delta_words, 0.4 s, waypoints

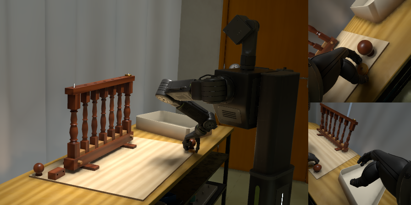R 343 385 2329, -27 92 -29, -96 -25 12, 50, tips 12 8 105, 20 70 105, 5 70 105, -8 34 55, -18 33 50. L 224 638 2065, -1 100 0, 78 1 -62, 45, tips 13 -11 104, 20 -69 105, 5 -68 105, -8 -34 56, -18 -33 50. Base. Camera 658, 1 19 98, 100 -4 0

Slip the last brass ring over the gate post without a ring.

R open 1t500500500i500500500m500500500r500500500l500500499 L down 2 near 1 tipaway 0 close 8t500495500i500505500m500504500r500500500l500500500 B500500500
